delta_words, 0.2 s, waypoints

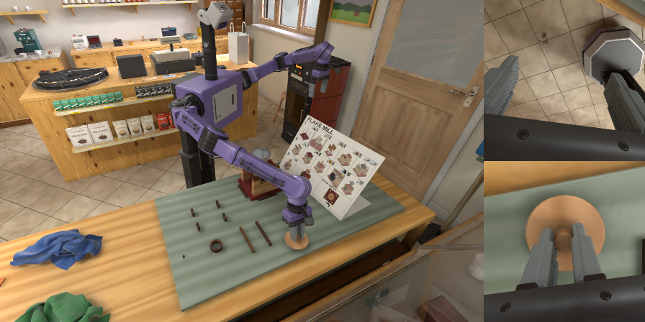R 199 763 573, 9 98 -19, -91 0 -42, 20. L 404 493 1297, 0 100 0, -77 0 -64, 94. Base. Camera 816, 0 59 81, 100 1 0

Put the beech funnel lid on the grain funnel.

R left 2 up 57 away 4 close 20 L left 1 tipaway 0 B501500500
